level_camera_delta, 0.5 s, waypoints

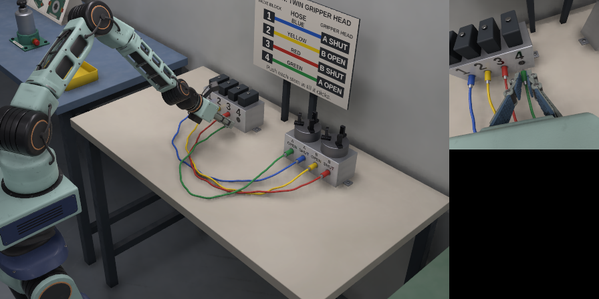R 8 1104 1746, 55 68 48, 66 -1 -75, 14. Base. Camera 1156, 0 57 82, 100 0 0

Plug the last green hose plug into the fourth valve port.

R513497511501499500486 B500500500
